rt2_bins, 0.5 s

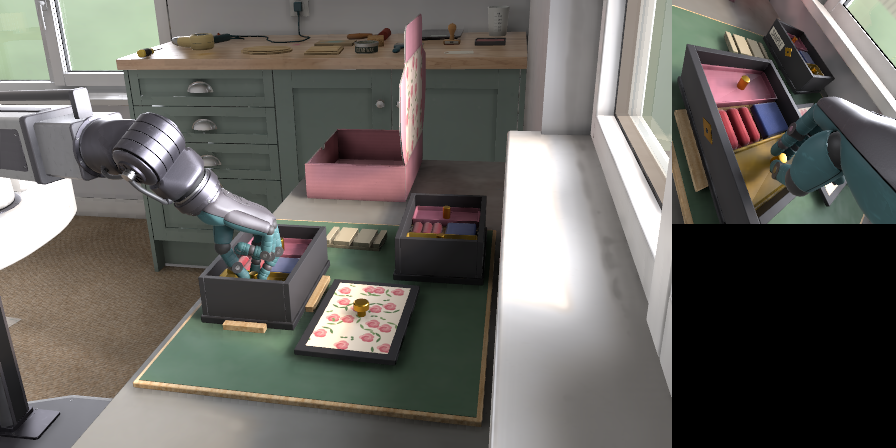R 630 -180 72, 2 0 -100, 83 55 2, 5, tips 14 37 121, 23 54 121, 6 59 123, -8 29 69, -17 31 62. Base. Camera 939 -1020 502, -20 90 -38, 98 20 -4

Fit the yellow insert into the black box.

0 128 128 127 128 128 128 233 128 122 129 129 130 129 128 133 129 127 128 129 128 128 127 128 128 128
